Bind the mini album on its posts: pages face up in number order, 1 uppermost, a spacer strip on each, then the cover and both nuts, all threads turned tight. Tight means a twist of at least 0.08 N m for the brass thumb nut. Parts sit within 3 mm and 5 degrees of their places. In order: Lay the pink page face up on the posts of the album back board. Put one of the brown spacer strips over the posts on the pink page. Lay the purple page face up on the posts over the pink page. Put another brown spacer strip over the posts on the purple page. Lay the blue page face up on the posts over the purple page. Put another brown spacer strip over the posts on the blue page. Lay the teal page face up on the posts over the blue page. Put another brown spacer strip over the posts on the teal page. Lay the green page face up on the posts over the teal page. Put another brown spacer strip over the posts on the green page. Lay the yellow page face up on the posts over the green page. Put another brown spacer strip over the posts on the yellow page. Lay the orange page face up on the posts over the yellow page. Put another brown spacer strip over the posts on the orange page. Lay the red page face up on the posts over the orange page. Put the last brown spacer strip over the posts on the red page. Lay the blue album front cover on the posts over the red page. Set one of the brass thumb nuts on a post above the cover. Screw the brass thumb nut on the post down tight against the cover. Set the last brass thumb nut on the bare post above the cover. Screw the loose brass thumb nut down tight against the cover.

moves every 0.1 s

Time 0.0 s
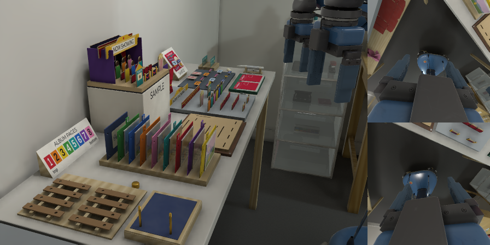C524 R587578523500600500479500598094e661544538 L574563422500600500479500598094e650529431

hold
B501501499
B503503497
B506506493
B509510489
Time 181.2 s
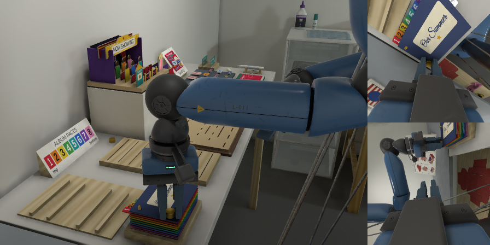C524 R544584419448517416501598520013e646538460 L497611386500600500600500504017e574542369

L501499500500553500500
L500500500500554500500
L500500500500554500500
L500499500500553500500
L500499500500553500500
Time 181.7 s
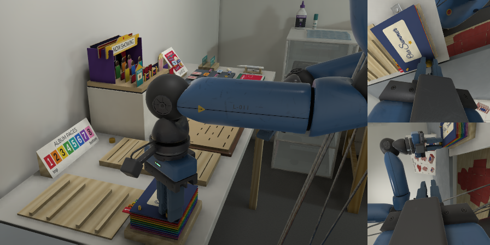C524 R544584419448517416501598520013e646538460 L497611386500600500555500417017e574542369

L500500500500554500500
L500500500500542500500
L501499500500519500500
hold
hold
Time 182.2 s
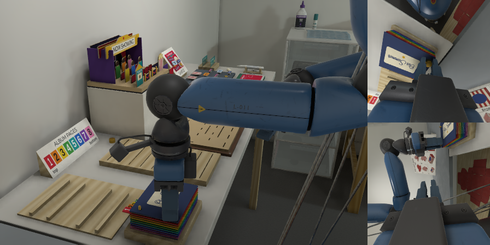C524 R544584419448517416501598520013e646538460 L497611386500600500500500400017e575542368

L500500500500500500500
hold
L500499500500500500510
L500499500500500500508
hold
hold
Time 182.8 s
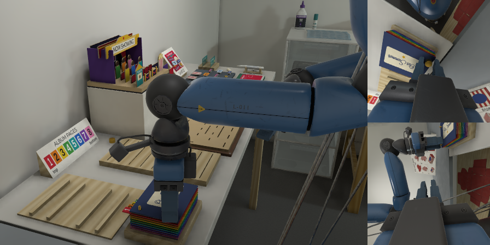C524 R544584419448517416501598520013e646538460 L497611386500600500500500400025e575542368

L501500500500488500500
L501500500500466500500
L500500500500451500500
L500500500500447500500
L500500500500447500500
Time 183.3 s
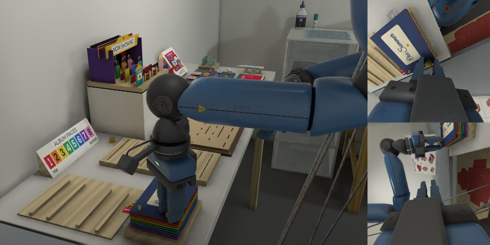C524 R544584419448517416501598520013e646538460 L497611386500600500561500421025e575542368

L500500500500447500500
L500500500500447500500
L500500500500446500500
L500499500500446500500
L500499500500447500500
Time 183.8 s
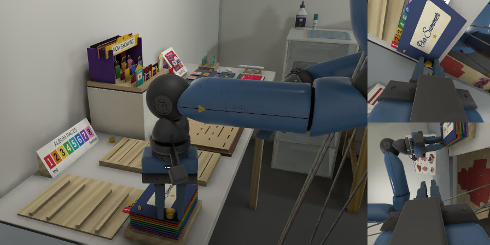C524 R544584419448517416501598520013e646538460 L497611386500600500599500511025e575542368

L500500500500447500500
L500500500500447500500
L500500500500446500500
L500500500500446500500
L500500500501447500500
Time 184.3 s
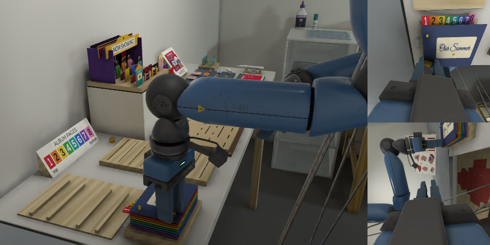C524 R544584419448517416501598520013e646538460 L497611386500600500542500591025e574542369

L500500500501447500500
L500499500500446500500
L500499500500446500500
L500500500500447500500
L500500500500447500500
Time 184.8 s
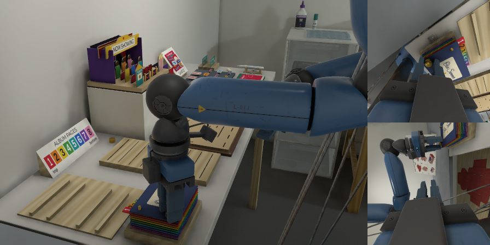C524 R544584419448517416501598520013e646538460 L497611386500600500444500583025e575542369

L500500500500446500500
L500500500500446500500
L500500500500447500500
L500500500500447500500
L500500500500446500500
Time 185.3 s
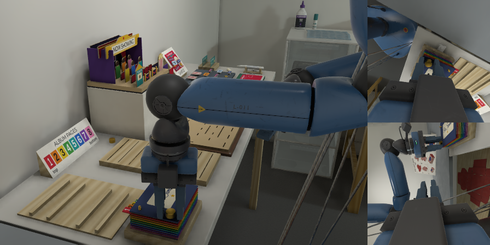C524 R544584419448517416501598520013e646538460 L497611386500600500400500495025e575542369

L500499500500446500500
L500499500500447500500
L500500500500447500500
L500500500500459500500
L500500500500480500500
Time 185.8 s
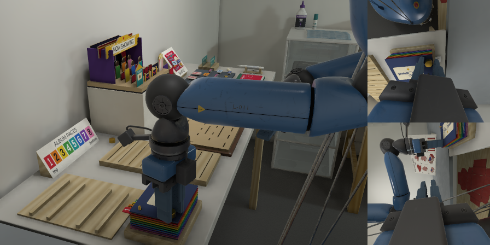C524 R544584419448517416501598520013e646538460 L497611386500600500446500416025e574542369

hold
hold
L500499500500501500484
hold
L500500500
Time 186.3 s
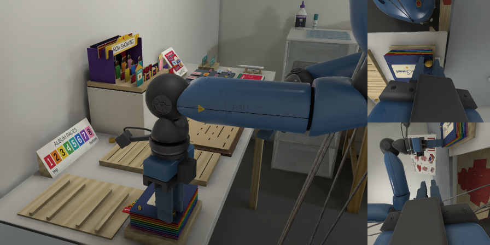C524 R544584419448517416501598520013e646538460 L497611386500600500450500413025e574542369

hold
hold
hold
hold
hold
L500500500500512500500
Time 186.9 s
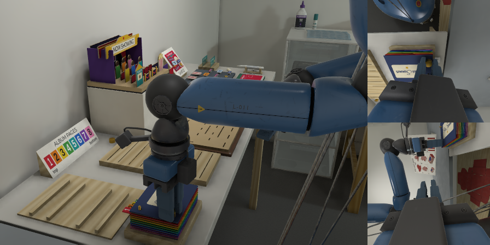C524 R544584419448517416501598520013e646538460 L497611386500600500450500414018e574542369

L500500500500534500500
L500500500500549500500
L500500500500553500500
L500500500500553500500
L500500500500553500500
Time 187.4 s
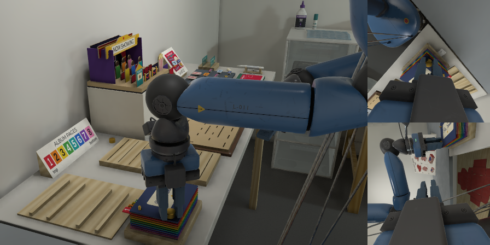C524 R544584419448517416501598520013e646538460 L497611386500600500402500481018e574542369

L500500500500553500500
L500500500500554500500
L500500500500554500500
L500500500500553500500
L500500500500553500500
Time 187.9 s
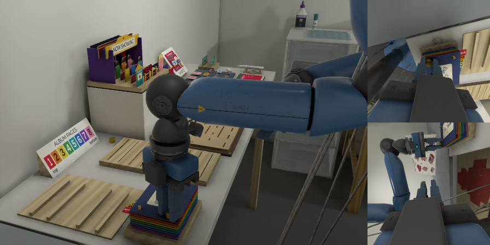C524 R544584419448517416501598520013e646538460 L497611386500600500433500574018e575542369

L500500500500554500500
L500500500500554500500
L500500500500553500500
L500500500500553500500
L500500500500554500500
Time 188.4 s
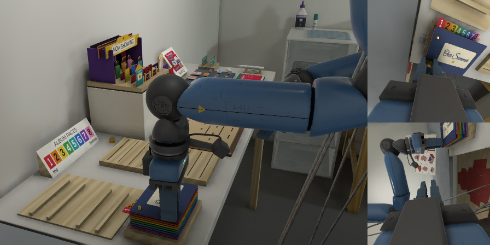C524 R544584419448517416501598520013e646538460 L497611386500600500529500596018e575542369

L500500500500554500500
L500500500500553500500
L500500500500553500500
L500500500500554500500
L500500500500554500500
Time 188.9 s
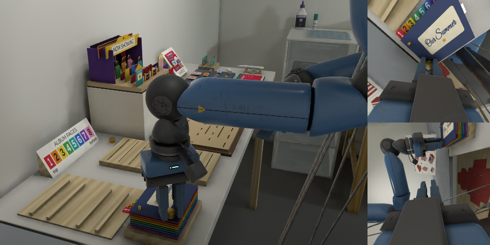C524 R544584419448517416501598520013e646538460 L497611386500600500597500524018e574542369

L500500500500553500500
L500500500500553500500
L500500500500554500500
L500500500500554500500
L500500500500553500500
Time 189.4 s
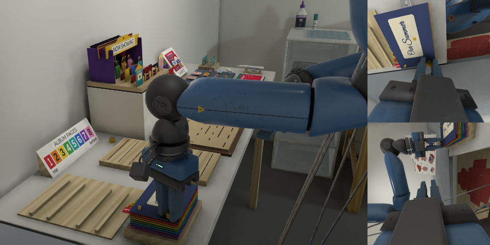C524 R544584419448517416501598520013e646538460 L497611386500600500571500429018e574542369

L500500500500553500500
L500500500500554501500
L500500500500542501500
L500500500500519500500
hold
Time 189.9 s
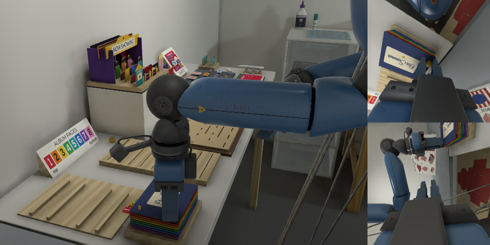C524 R544584419448517416501598520013e646538460 L497611386500600500500500400018e575542369

hold
L500500500500500500510
L500500500500500500507
hold
hold
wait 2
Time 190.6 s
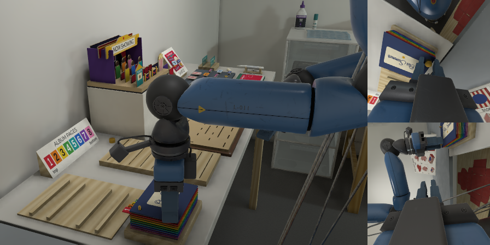C524 R544584419448517416501598520013e646538460 L497611386500600500500500400025e575542369

L500500500500496500500
L500500500500477500500
L500499500500457500500
L500499500500449500500
L500500500500447500500
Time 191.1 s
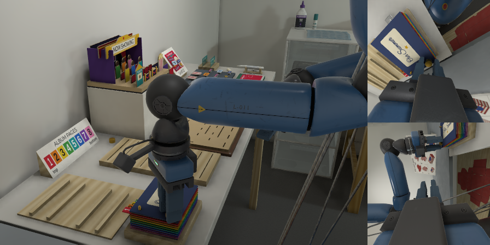C524 R544584419448517416501598520013e646538460 L497611386500600500552500415025e575542369

L501500500500447500500
L500500500500446500500
L500500500500446500500
L500500500500447500500
L500500500500447500500
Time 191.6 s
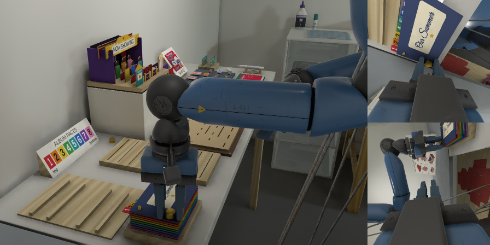C524 R544584419448517416501598520013e646538460 L497611386500600500600500500025e575542368

L500500500500446500500
L500499500500446500500
L500499500501447500500
L500500500501447500500
L501500500500447500500
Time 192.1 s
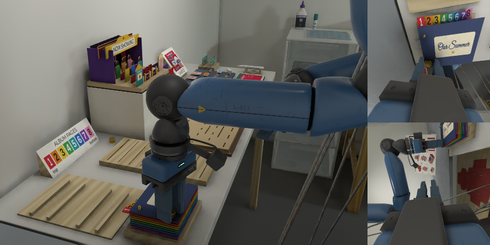C524 R544584419448517416501598520013e646538460 L497611386500600500551500586025e575542369

L500500500500446500500
L500500500500446500500
L500500500500447499500
L500500500500447500500
L500500500500446500500
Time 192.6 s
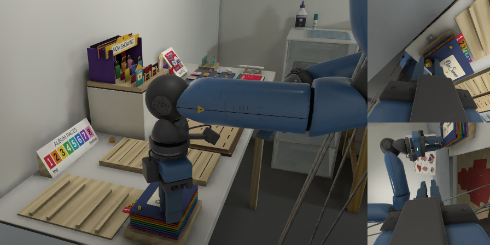C524 R544584419448517416501598520013e646538460 L497611386500600500453500588025e574542369

L500499500501446500500
L500499500500447500500
L500500500500447500500
L500500500500447500500
L500500500500446500500
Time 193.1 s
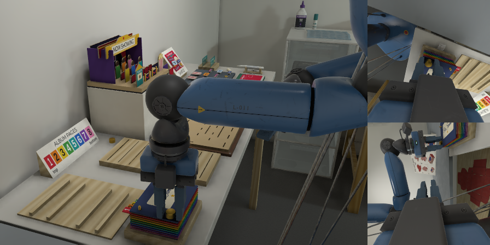C524 R544584419448517416501598520013e646538460 L497611386500600500400500505025e574542369

L500500500500446500500
L500500500500447500500
L500500500500447500500
L500500500500450500500
L500499500500469500500
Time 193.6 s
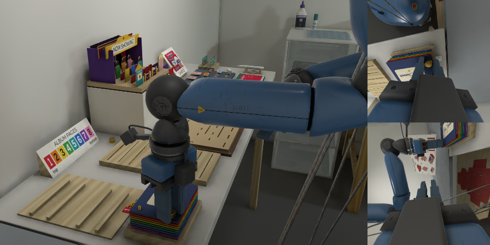C524 R544584419448517416501598520013e646538460 L497611386500600500442500418025e574542369

hold
hold
L500500500500500500485
hold
hold
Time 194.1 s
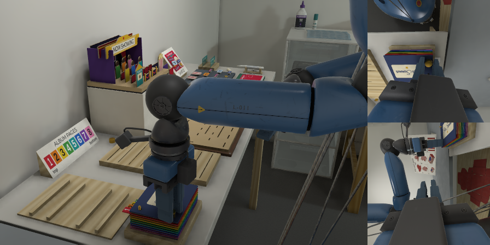C524 R544584419448517416501598520013e646538460 L497611386500600500450500413018e575542369

hold
hold
hold
L500500500500504500500
L500500500500523500500
L500500500500543500500
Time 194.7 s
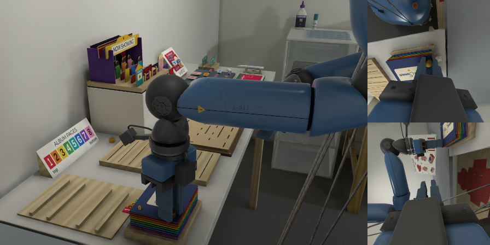C524 R544584419448517416501598520013e646538460 L497611386500600500430500428017e574542369

L500500500500551500500
L500500500500553500500
L500500500500554500500
L500500500500554500500
L500500500500553500500
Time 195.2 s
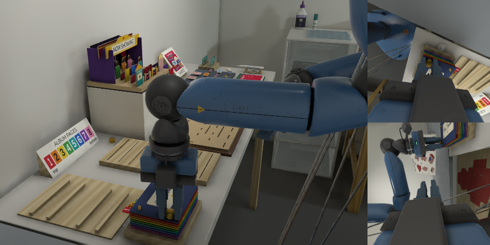C524 R544584419448517416501598520013e646538460 L497611386500600500402500522017e574542369

L500500500500553500500
L500500500500554500500
L500500500500554500500
L500500500500554500500
L500500500500554500500
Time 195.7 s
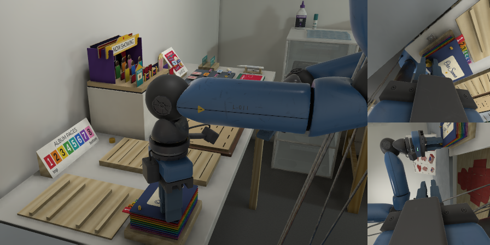C524 R544584419448517416501598520013e646538460 L497611386500600500469500595017e574542369

L500500500500553500500
L500500500500553500500
L500500500500554500500
L500500500500554500500
L500500500500553500500
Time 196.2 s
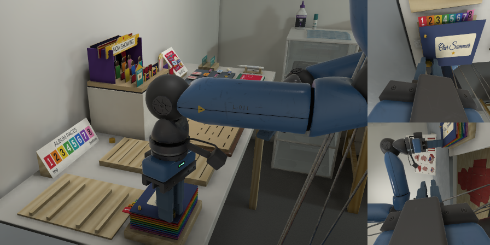C524 R544584419448517416501598520013e646538460 L497611386500600500565500576017e574542369

L500500500500553500500
L500500500500554500500
L500500500500554500500
L500500500500553500500
L500500500500553500500
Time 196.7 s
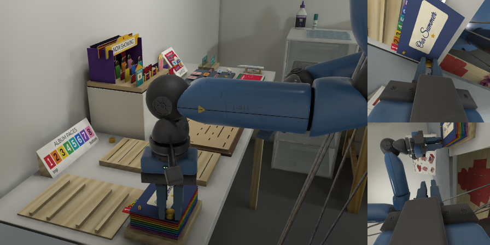C524 R544584419448517416501598520013e646538460 L497611386500600500599500484017e574542369

L500500500500554500500
L500500500500554500500
L500500500500553500500
L500500500500553500500
L500500500500553500500
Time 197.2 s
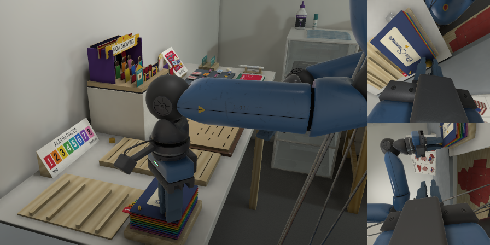C524 R544584419448517416501598520013e646538460 L497611386500600500537500407017e575542369

L500500500500550500500
L500500500500531500500
L500500500500510500500
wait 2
L500500500500500500510
L500500500500500500507
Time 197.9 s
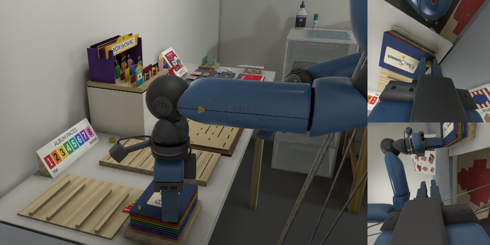C524 R544584419448517416501598520013e646538460 L497611386500600500500500400017e574542369

hold
hold
hold
hold
L500500500500488500500
L500500500500466500500
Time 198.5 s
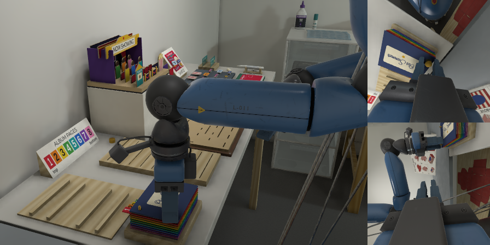C524 R544584419448517416501598520013e646538460 L497612386500600500508500400024e574542369

L500500500500451500500
L500500500500447500500
L501500500500447500500
L501499500500447500500
L500499500500447500500
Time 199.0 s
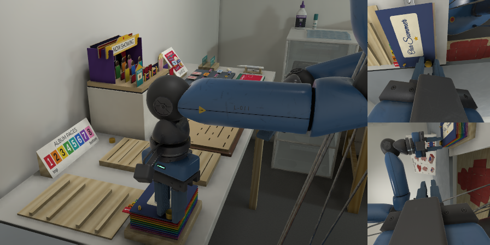C524 R544584419448517416501598520013e646538460 L497611386500600500587500451024e575542368

L500500500500446500500
L500500500500446500500
L500500500500447500500
L500500500500447500500
L500500500500446500500
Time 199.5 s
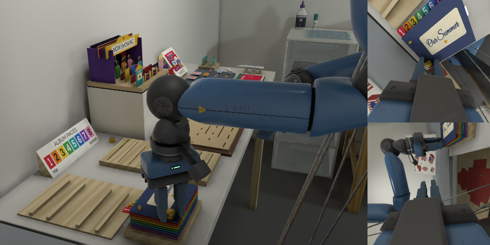C524 R544584419448517416501598520013e646538460 L497612386500600500587501550024e575542368

L500500500501446500500
L500500500501447500500
L500499500500447499500
L500499500500446499500
L500500500500446500500
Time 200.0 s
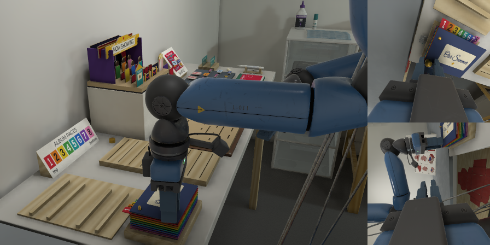C524 R544584419448517416501598520013e646538460 L497611386500600500502500600024e574542369

L500500500500447500500
L500500500500447500500
L500500500500446500500
L500500500500446500500
L500499500500447500500
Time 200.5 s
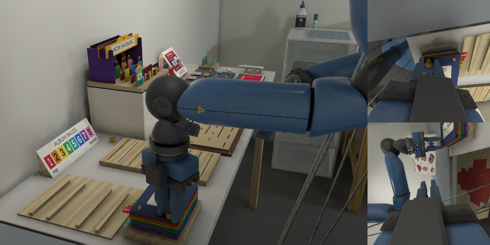C524 R544584419448517416501598520013e646538460 L497612386500600500415500553024e574542369

L500499500500447500500
L500500500500446500500
L500500500500446500500
L500500500500447500500
L500500500500447500500
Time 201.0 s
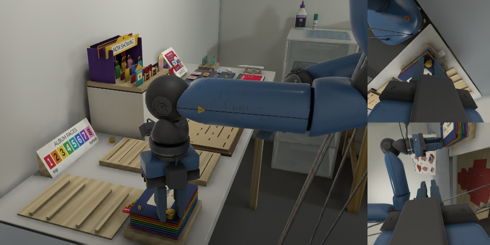C524 R544584419448517416501598520013e646538460 L497611386500600500411500455024e574542369

L500500500500447500500
L500500500500459500500
L500500500500480500500
hold
hold
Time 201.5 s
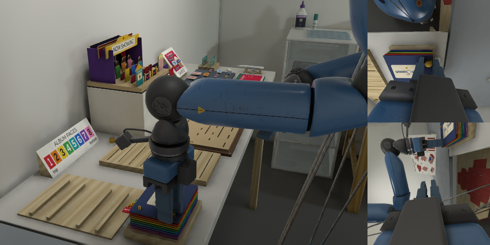C524 R544584419448517416501598520013e646538460 L497612386500600500451500413024e574542369

L500499500500501500485
hold
hold
hold
hold
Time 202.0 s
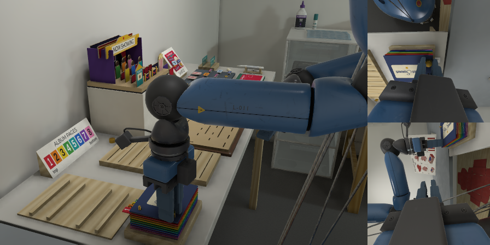C524 R544584419448517416501598520013e646538460 L497611386500600500450500413017e574542369

hold
L500500500500512500492
L500500500500532500500
L500500500500546500500
L500500500500551500500
